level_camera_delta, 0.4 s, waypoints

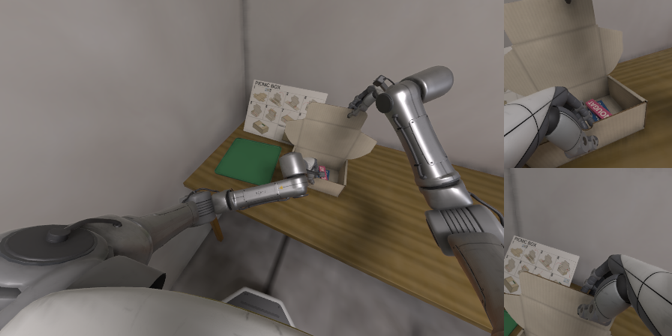R 378 327 589, -34 89 31, 39 -16 91, 16, tips 16 33 135, 25 66 136, 6 65 136, -11 67 131. L 265 571 458, 38 92 -6, -40 11 -91, 16, tips 16 -34 134, 25 -66 136, 6 -67 135, -11 -67 131. Base. Head 17 47. Camera 1440, 0 74 67, 100 0 0

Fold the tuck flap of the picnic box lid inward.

R498504499503500498484t502509500i500490500m500490500r500491500 L500503500500500500486t501494500i500509500m500508500r500508500 B500500500 E500500
